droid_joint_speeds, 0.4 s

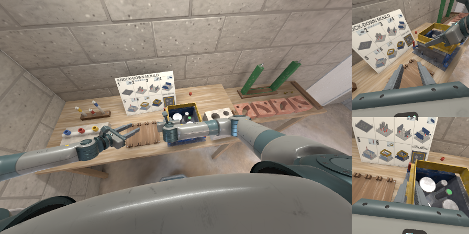R joints 41 20 -88 115 -5 -94 -93, 547 -18 934, 73 0 -68, 1 -100 1, 23. L joints 47 66 -97 130 -13 -33 -106, 486 191 986, 62 -53 -58, -65 -76 0, 50. Torso joints 906. Base. Head -9 57. Camera 125 -9 1617, 53 -8 -84, -15 -99 0

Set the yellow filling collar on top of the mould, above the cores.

[-0.02, 0.02, -0.02, -0.03, -0.05, 0.05, 0.02, 1.00, 0.00, 0.00, 0.00, 0.00, 0.00, 0.00, 0.00, 0.61, 0.000, 0.000, 0.000, 0.000, 0.00, 0.00]
